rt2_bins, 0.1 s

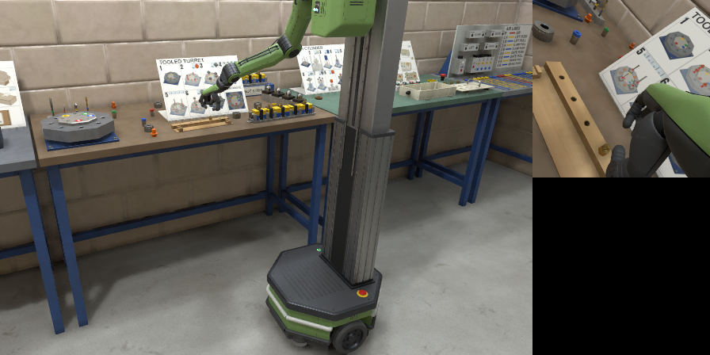R 365 -527 923, -2 -11 -99, 60 -79 8, 16, tips 17 25 107, 17 69 108, 7 43 74, -10 40 66. Base. Camera 960 1369 1472, -39 -83 -41, -91 42 3

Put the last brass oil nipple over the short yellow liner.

0 128 128 128 128 128 128 213 128 128 128 128 128 128 128 128 128 128 128 128 128 128 128
